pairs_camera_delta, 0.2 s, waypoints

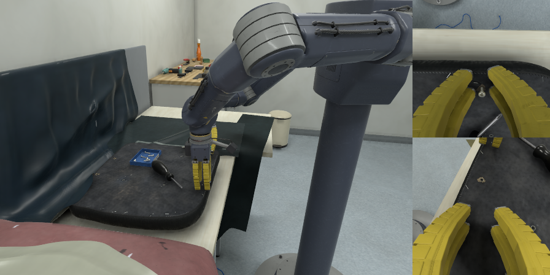R -8 57 1061, 1 89 -46, -100 -2 -5, 31. L -9 148 877, 4 92 39, -8 39 -92, 20. Camera 563, 1 -92 -39

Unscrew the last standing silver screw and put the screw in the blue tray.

R: position x=+1 y=+5 z=+2 rotation rx=+0.1 ry=+0.3 rz=-0.5 grip=-1 | L: position x=+0 y=+0 z=-1 rotation rx=+0.0 ry=+3.2 rz=+1.4 grip=-20
